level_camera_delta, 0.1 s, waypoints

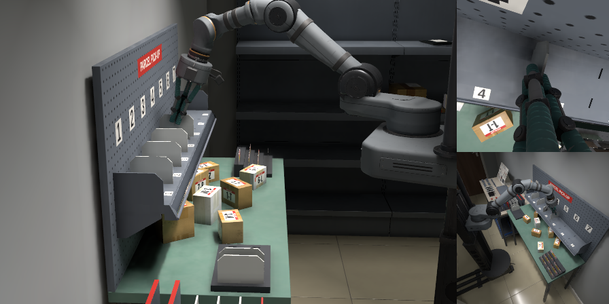R -165 440 1835, -35 94 3, -77 -31 55, 7. Camera 706, 0 29 96, 100 1 0

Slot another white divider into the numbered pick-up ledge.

R500502499500501498493
